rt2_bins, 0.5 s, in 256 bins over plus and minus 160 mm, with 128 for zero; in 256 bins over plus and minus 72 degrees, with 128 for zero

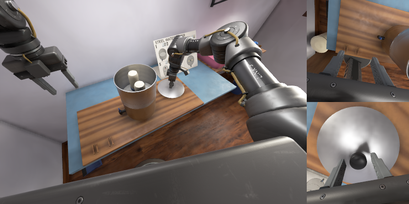R 652 -252 71, 0 0 -100, -88 47 0, 56. L 429 246 350, -1 0 -100, 30 -95 0, 60. Base. Camera 123 -14 607, 58 -11 -81, -19 -98 0

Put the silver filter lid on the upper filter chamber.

0 128 128 123 128 128 128 124 128 128 128 128 128 128 116 128 128 128
